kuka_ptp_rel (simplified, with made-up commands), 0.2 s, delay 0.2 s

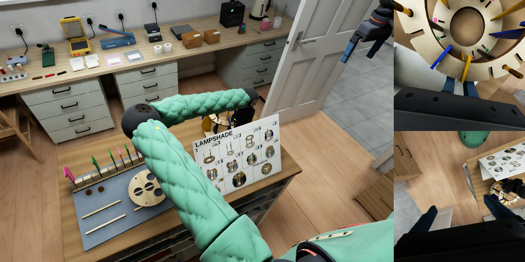R joints 144 63 -121 112 -63 99 -135, 630 -393 536, 0 0 -100, 0 100 0, 110. L joints 93 22 -106 99 89 -75 -82, 743 -50 118, 0 0 -100, 36 -93 0, 18. Torso joints 749. Base. Camera 107 410 970, 61 -22 -76, -31 -95 3

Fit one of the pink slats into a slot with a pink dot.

L: PTP_REL {A1 0.80, A2 0.21, A3 0.80, A4 0.34, A5 0.84, A6 -0.98, A7 -0.07}
L: GRIP(18.1)
